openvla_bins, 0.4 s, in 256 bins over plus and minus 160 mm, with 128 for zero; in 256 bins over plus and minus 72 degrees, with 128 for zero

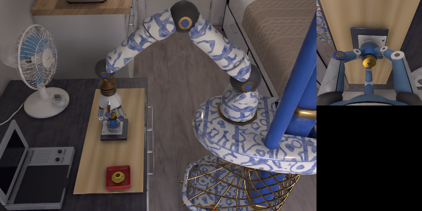R -187 57 1145, 0 73 68, -90 -31 32, 27, tips 0 -21 145, 19 10 145, -21 10 145. Base. Camera 911, -1 -73 -69

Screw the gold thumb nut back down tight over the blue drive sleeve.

128 128 128 128 112 113 23 128 128 128 130 127 129 129 130 128 128 128 128
